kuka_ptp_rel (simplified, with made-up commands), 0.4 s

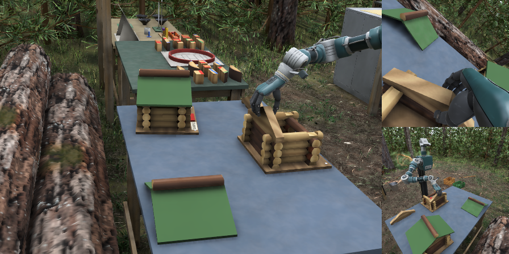R joints 46 52 -53 104 41 -68 45, 582 -206 183, -1 2 -100, 100 2 -1, 49, tips 15 15 125, 21 78 126, 4 79 126, -13 79 121, -28 81 109. Torso joints 798. Base. Camera 1256 1206 789, -24 -88 -41, -97 24 4

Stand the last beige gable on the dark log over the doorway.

PTP_REL {A1 3.49, A2 3.83, A3 3.51, A4 3.35, A5 6.42, A6 -4.67, A7 -2.46}
GRIP(48.9)
